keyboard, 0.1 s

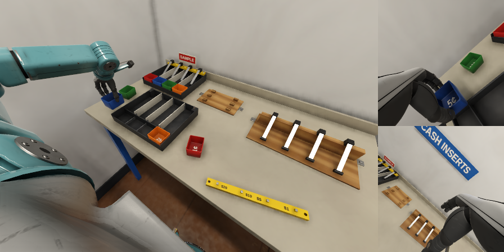R 245 -2 281, 0 100 0, 58 0 81, 96, tips 15 -12 123, 21 106 124, 4 106 125. L -346 371 535, -1 100 0, 84 1 -54, 54, tips 15 -11 124, 21 -79 125, 4 -80 125. Base. Camera 484, 0 72 69, 100 0 0

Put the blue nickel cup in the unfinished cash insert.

L> d5 s4 e4 x15
